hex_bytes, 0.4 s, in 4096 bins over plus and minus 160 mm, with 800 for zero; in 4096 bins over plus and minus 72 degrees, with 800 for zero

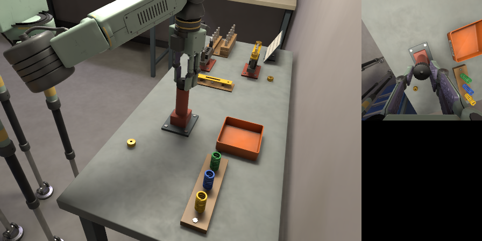R 30 381 664, 0 100 1, 75 0 -67, 38. Base. Camera 1394, 3 63 78, 100 -5 0

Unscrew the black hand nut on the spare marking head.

7FE8037FC80580924AFFF800800800
